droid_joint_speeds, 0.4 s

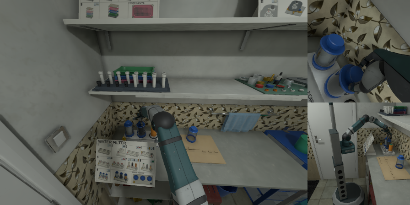R joints -4 47 73 22 0, 769 69 198, 0 0 -100, 100 8 0, 29, tips 12 16 125, 15 76 125, 7 45 70. Torso joints 731. Base. Camera 27 148 847, 83 -23 -50, -27 -96 0

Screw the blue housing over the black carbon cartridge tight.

[0.00, 0.00, 0.00, 0.00, 0.00, 0.65, -0.032, -0.019, 0.002, 0.027, 0.016, 0.001, 0.000, 0.000, 0.000, 0.000, 0.000, 0.000, 0.000]
